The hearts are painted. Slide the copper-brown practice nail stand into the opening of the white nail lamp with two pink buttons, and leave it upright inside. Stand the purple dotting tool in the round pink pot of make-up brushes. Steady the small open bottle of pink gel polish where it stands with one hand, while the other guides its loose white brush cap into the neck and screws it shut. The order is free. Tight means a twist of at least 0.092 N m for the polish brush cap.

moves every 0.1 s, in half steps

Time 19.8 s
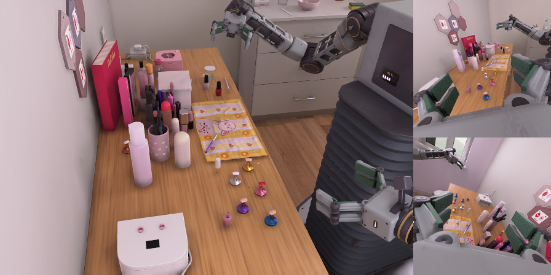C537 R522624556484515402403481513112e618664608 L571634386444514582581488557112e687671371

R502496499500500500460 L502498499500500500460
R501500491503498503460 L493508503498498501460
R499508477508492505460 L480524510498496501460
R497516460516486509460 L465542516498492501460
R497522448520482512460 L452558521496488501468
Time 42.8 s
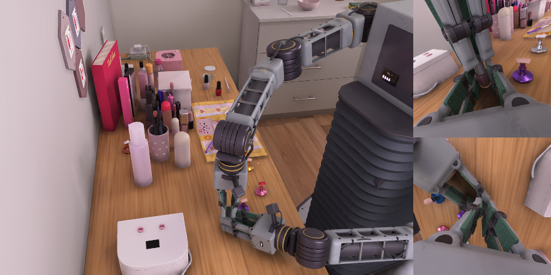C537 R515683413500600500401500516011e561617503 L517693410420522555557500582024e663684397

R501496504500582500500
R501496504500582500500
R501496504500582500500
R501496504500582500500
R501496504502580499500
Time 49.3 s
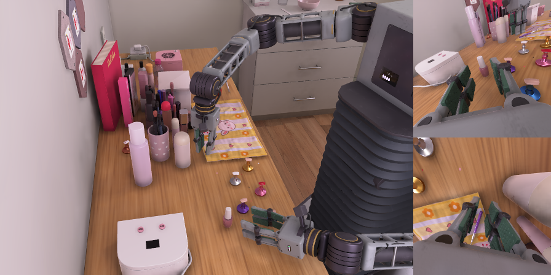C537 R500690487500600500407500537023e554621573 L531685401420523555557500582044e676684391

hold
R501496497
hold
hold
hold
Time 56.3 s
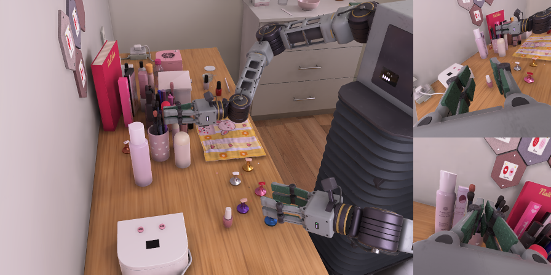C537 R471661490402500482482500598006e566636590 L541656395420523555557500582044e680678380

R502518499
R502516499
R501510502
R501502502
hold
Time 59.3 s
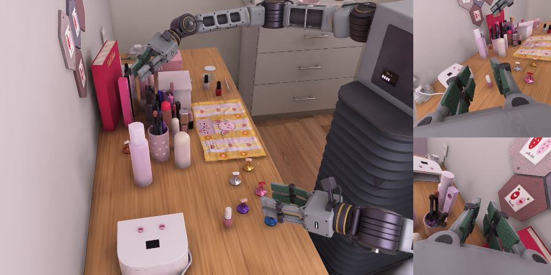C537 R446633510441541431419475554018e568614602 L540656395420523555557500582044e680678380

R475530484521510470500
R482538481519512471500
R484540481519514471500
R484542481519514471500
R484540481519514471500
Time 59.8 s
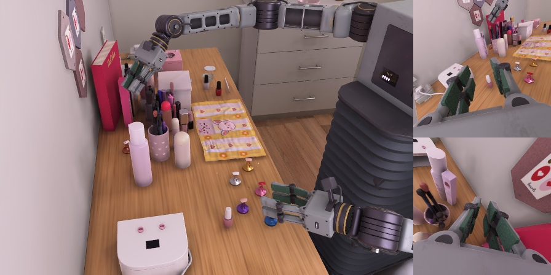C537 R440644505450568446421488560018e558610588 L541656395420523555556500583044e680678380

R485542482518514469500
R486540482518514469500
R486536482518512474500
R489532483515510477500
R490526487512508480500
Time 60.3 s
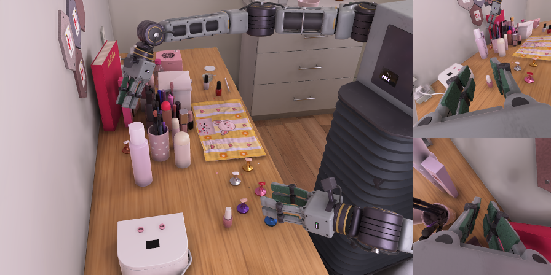C537 R435655500465586463426499567018e550607564 L540656395420523555557500583044e680678380

R495520491509506486500
R500510494507504491500
hold
R504496500
hold
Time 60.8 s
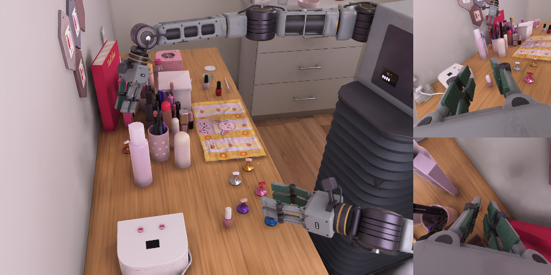C537 R435657499469589467427500569018e548606552 L541656395420523555557500582044e680678380

hold
hold
hold
R507498502
hold
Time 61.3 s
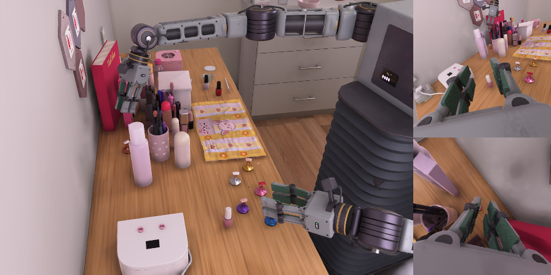C537 R435658499469589467427500569018e548606552 L541656394420523555557500582044e680678380

R505496502
hold
hold
hold
R504502500 L503504501
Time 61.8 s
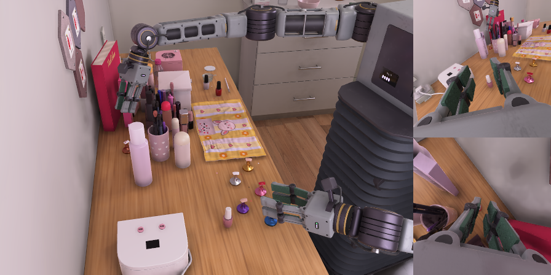C537 R435658499469589467427500569018e548606553 L541656395420523555557500582044e680678380

R504514500e500520489 L503516501e496518501
R506530500e499536492 L502530499e494534500
R505546502e500546489 L502544499e494544500
R503546501e499548487 L500546500e496544501
R504544500e499548487 L503546501e496544501
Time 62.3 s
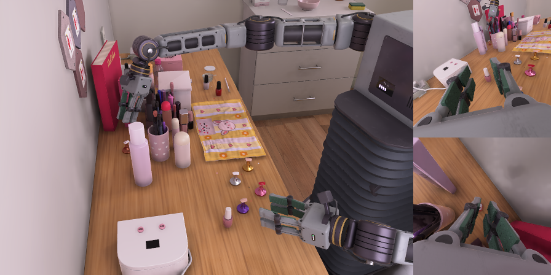C537 R435669499469589467427500569018e548615553 L540667395420523555557500582044e680687381

R504542500e499546487 L503542501e496544501
R505536502e499544487 L503538501e494542500
R504536500e499542487 L502538499e494540500
R504536500e499540487 L502534499e495540498
R504538500e499544487 L502538499e496542500
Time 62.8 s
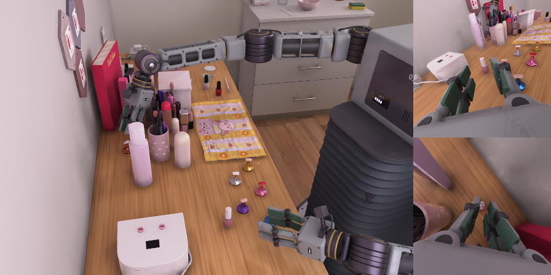C537 R435680499469589467427500569018e548627553 L541679394420523555557500582044e681698381

R503536501e499544487 L503538501e496542500
R503530501e499540487 L503532501e493540498
R504516500e499530487 L501518502e492532495
R504504500
L502496499
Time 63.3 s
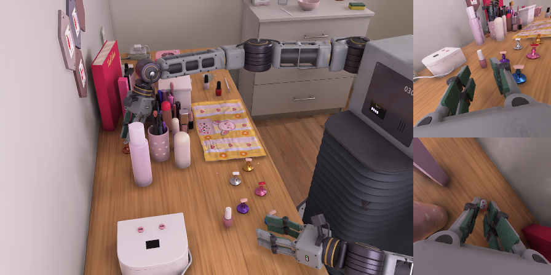C537 R435686499469589467427500569018e548635553 L540685395420523555557500582044e680707380

hold
hold
hold
R503504501500498500507
R503510501500494500500
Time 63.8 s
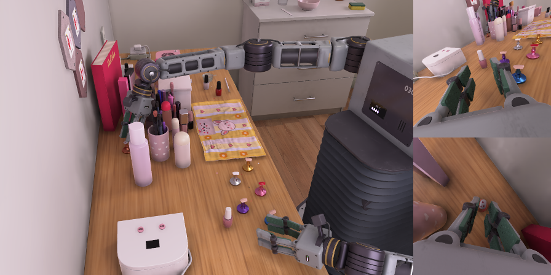C537 R435687499469589467426500568025e548635552 L541685394420523555557500582044e680707380

R502516499498494501500
R502518499498496501500
R504520500
R504520500501498502500
R504518500
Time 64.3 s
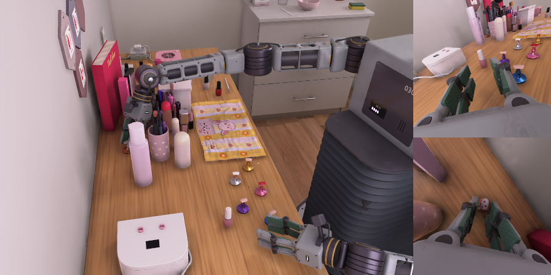C537 R434693499470589465424500565025e548638549 L541685394420523555557500582044e680707380

R504514500
R504508500
hold
hold
R505498502500500500484
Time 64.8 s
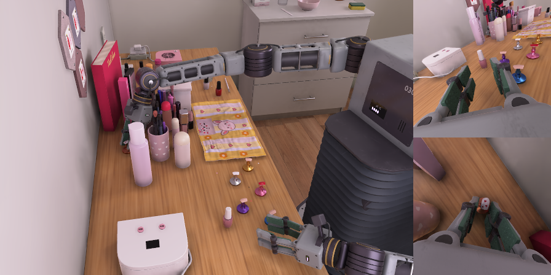C537 R434695499470589465424500565025e548639549 L541685394420523555557500582044e680707380

hold
hold
hold
hold
R506498500500500500496
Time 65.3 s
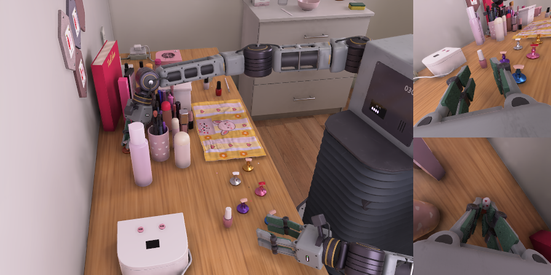C537 R434695499470589465424500565012e548639549 L541685394420523555557500582044e680707380

hold
hold
hold
hold
R503484503
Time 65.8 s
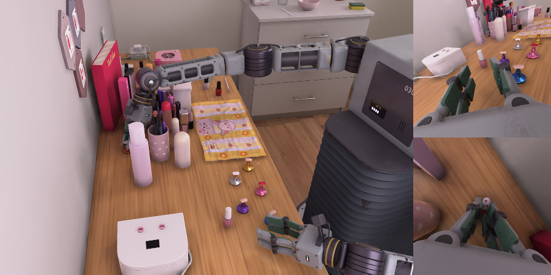C537 R434695499470589466424500565012e548639549 L541685394420523555557500582044e680707380

R502462506
R501434508
R502410512
R502396512
R501392513
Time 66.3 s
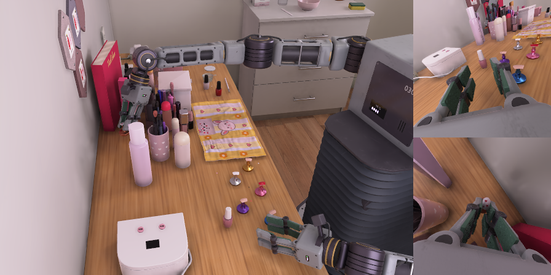C537 R433675502470589465424500565012e548631549 L541685395420523555557500582044e680707380

R505392507
R511392496498496501500
R521396483497492503500
R533404468495490504500
R542414460493488505500
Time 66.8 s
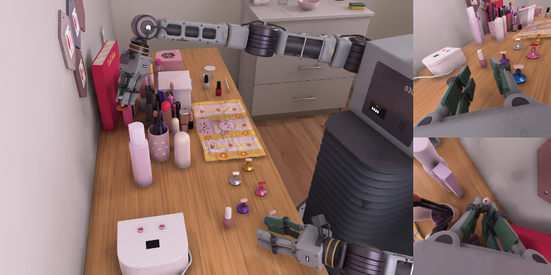C537 R437647497470587461420500561012e549618546 L541685394420523555557500582044e680707380

R549422444491486505500
R556434433491484505500
R558446422491484504500
R560464417493484503500
R561482414494486502500
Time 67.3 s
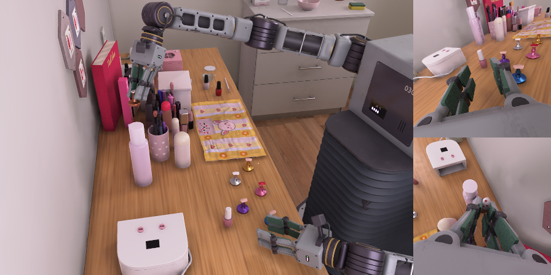C537 R452634477473583452413500549012e550616554 L541685394420523555557500582044e680707380

R560498412496486500500
R558510413497486499500
R556522412497488499500
R553534415496488500500
R546548420495488498500
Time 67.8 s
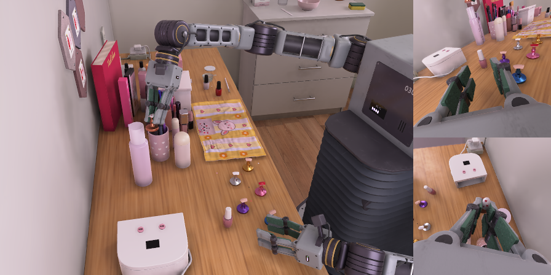C537 R466640452480582446408502538012e549619551 L541685394420523555557500582044e680707380

R539560429497488497500
R531572436497486499500
R523582444496488500500
R517588450496488500500
R514590454497488499500
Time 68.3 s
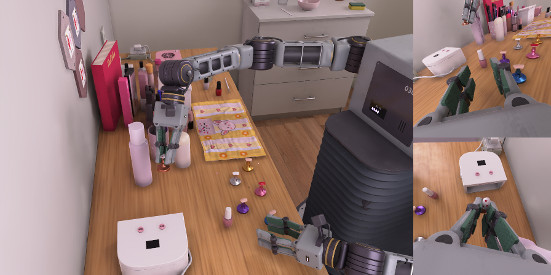C537 R473663436488581442404504527012e548630544 L541685394420523555557500582044e680707380

R515590456497488499500
R515592456497490499500
R514588458498490501500
R513580461496490501500
R509564469496492501500
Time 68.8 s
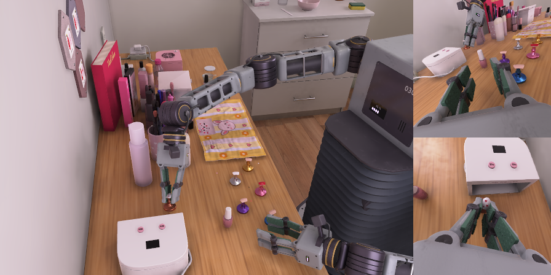C537 R476687424494580440402506517012e550641532 L541685394420523555557500582044e680707380

R507544480497496499500
R506524489500498500500
hold
R503498501
hold
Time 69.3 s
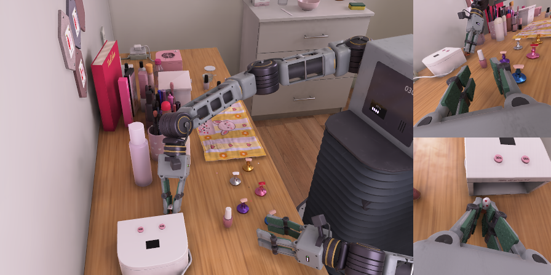C537 R476693421495579439401506515012e551644528 L541685394420523555557500582044e680707380

hold
hold
hold
R500496504
hold
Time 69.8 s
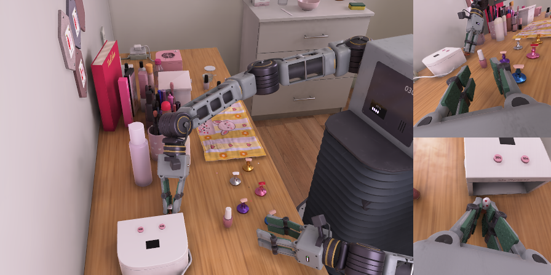C537 R476693422495580440401506515012e551644528 L541685394420523555557500582044e680707380

hold
hold
R503498490
R500502478
R500504472
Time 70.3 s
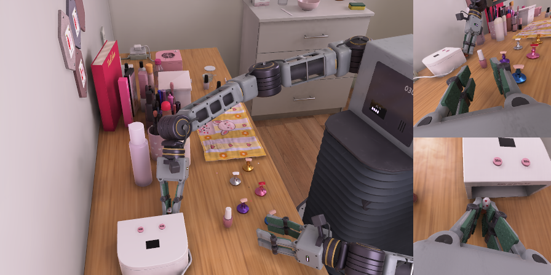C537 R476693418496580439401506515012e552644524 L541685394420523555557500582044e680707380

R501504476498500501500
R502500482
R501498487
R500498489
R502498489
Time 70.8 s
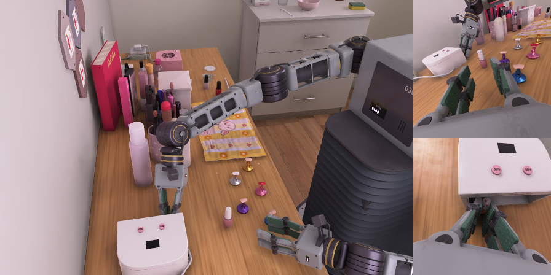C537 R475694413496579439401506515012e555643513 L541685394420523555557500582044e680707380

hold
hold
hold
hold
hold
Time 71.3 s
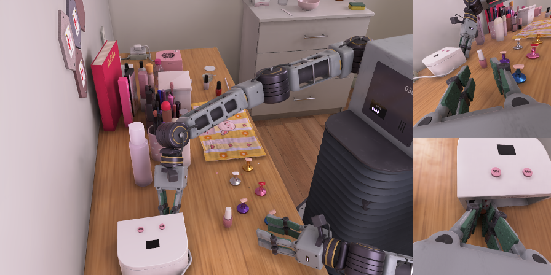C537 R475694412496579439401506515012e556642511 L541685394420523555557500582044e680707380

hold
R506496504
R507496506
hold
hold
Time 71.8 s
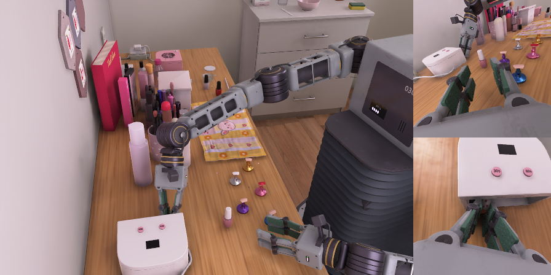C537 R475694412495579439401506515012e556643512 L541685394420523555557500582044e680707380

hold
R506496504500500500510
R506496504500500500508
hold
hold
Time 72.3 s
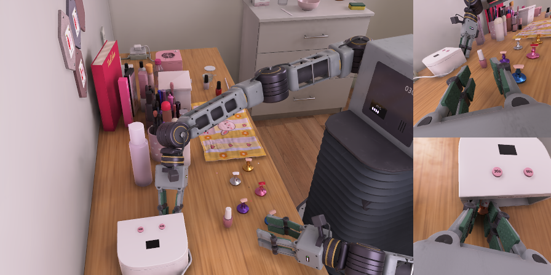C537 R475694412496579439401506515020e556643512 L541685394420523555557500582044e680707380

hold
hold
R504494511
R506490526
R506488532498498507500
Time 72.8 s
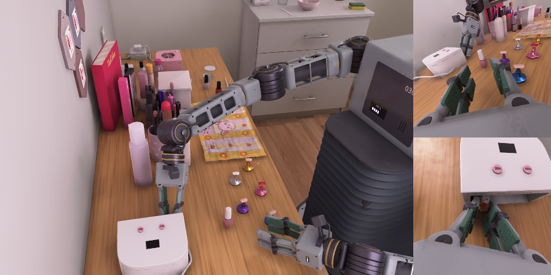C537 R476694415495579439401505515020e554643517 L541685394420523555557500582044e680707380

R503488525497494514500
R501490514495492521500
R499490509496490527500
R498490507495488532500
R498488507496486534500
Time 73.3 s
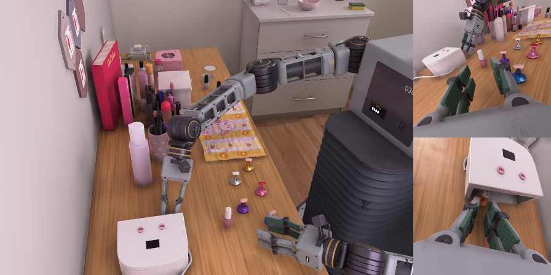C537 R475692418482574435402481506020e550646532 L541685394420523555557500582044e680707380

R498490507496486534500
R498492507495486532500
R500494504497484531500
R500494504500482532500
R501494504502482532500
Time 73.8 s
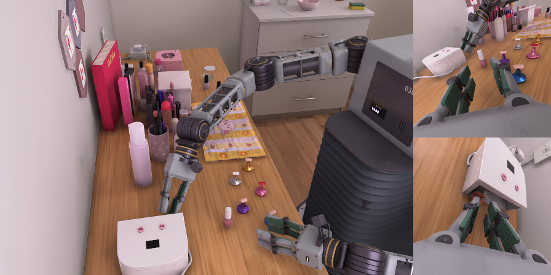C537 R474691419471566430412452492020e550648541 L541685394420523555557500582044e680707380

R501496504505480530500
R503498501507480529500e498496501
R503500501508480527500
R504500500508478527500
R507502502508478527500
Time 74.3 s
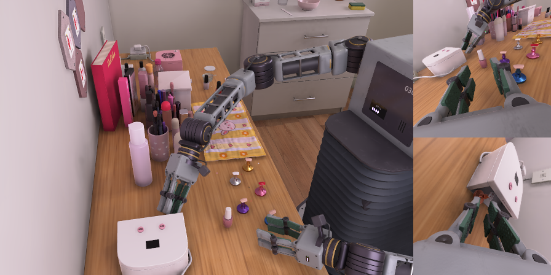C537 R475691419468562429432433472020e549647544 L541685394420523555557500582044e680707380

R505502502511478528500
R504500500511478528500
R506500500508478527500
R506502500510478526500
R503500501510480526500
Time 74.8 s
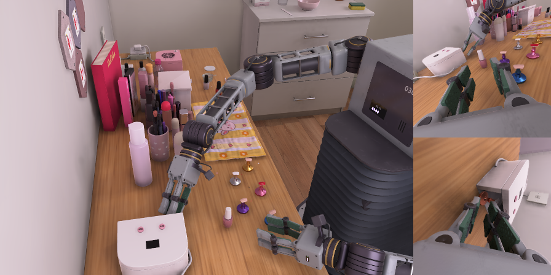C537 R476693418467561428459422453020e549648545 L541685394420523555557500582044e680707380

R503500501509482524500
R505500502507486519500
R505498502503490514500
R503498501501494508500
hold
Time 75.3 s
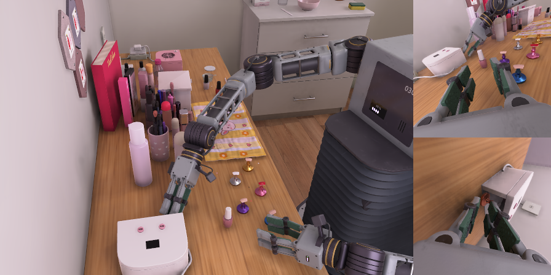C537 R476693418466560427475420446020e549648546 L541685394420523555557500582044e680707380

R503496501500498500500
hold
hold
hold
hold
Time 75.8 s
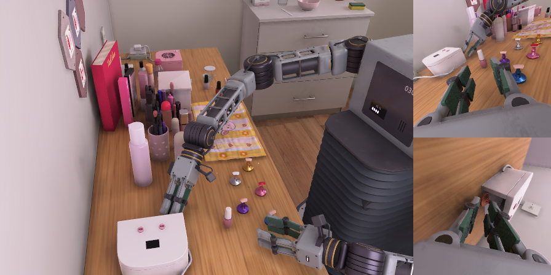C537 R476693418467560427475420446020e550649546 L541685394420523555557500582044e680707380

hold
R500498500
hold
R500496500
hold
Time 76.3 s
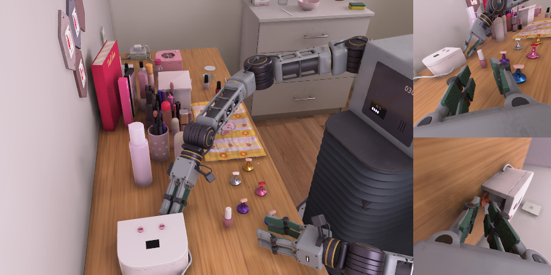C537 R476693418467560427475420446020e550649545 L541685394420523555557500582044e680707380

hold
R500500494496498501480
R495504487493498503500
R494508485491496505500
R496506484490496506500
